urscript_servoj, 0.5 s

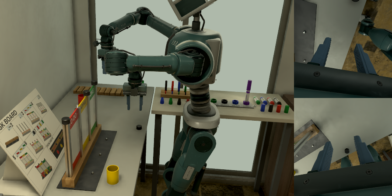R joints 114 29 -112 96 -69 78 81, 467 -110 287, 0 0 -100, -34 -94 0, 44. L joints 96 28 -110 129 -97 73 13, 296 74 163, 0 0 -100, -100 -3 0, 47. Torso joints 484. Base. Camera 136 1433 763, 7 -93 -37, -100 -9 3
servoj([1.9981, 0.4991, -1.9594, 1.6786, -1.2094, 1.3662, 1.4120]) # right
rq_move(153) # right
servoj([1.6761, 0.4885, -1.9273, 2.2508, -1.6888, 1.2745, 0.2193]) # left
rq_move(145) # left
set_torso([0.484])
set_base([0.000, 0.000, 0.0000])

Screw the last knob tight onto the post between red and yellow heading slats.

servoj([2.0219, 0.8846, -2.0983, 1.8926, -1.3496, 1.3283, 1.2485]) # right
servoj([1.4517, 0.1518, -1.9691, 1.9883, -1.8642, 1.2479, 0.7233]) # left
rq_move(138) # left
set_torso([0.482])
set_base([0.000, 0.000, 0.0002])
